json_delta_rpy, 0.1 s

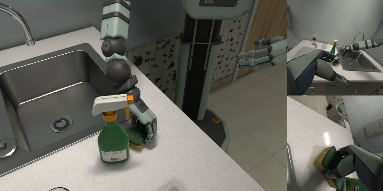R 630 -277 186, 19 -11 -97, 51 86 0, 41, tips 13 7 105, 18 61 106, 3 60 106, -11 60 103. L 553 -5 436, -62 -65 -44, -74 67 4, 80, tips 13 7 104, 18 -86 105, 4 -86 105, -10 -87 102. Camera 1139 -255 788, -75 -3 -66, -4 100 0

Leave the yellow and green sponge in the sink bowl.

{"right": {"position": {"x": -8.5, "y": 10.1, "z": 0.1}, "grip": 0.33}, "left": {"position": {"x": 0.0, "y": 0.5, "z": 0.1}}}
